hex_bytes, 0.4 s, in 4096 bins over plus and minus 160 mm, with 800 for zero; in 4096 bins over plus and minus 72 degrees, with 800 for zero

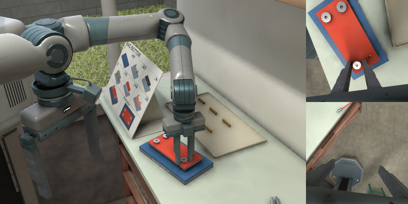R -190 457 532, 0 100 0, -57 0 -83, 128. L 66 752 908, 0 100 0, 96 0 27, 32. Camera 809, -3 50 87, 100 5 0

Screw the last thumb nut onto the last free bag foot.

7FF8018008008008000009368976CA80380B5D0C05
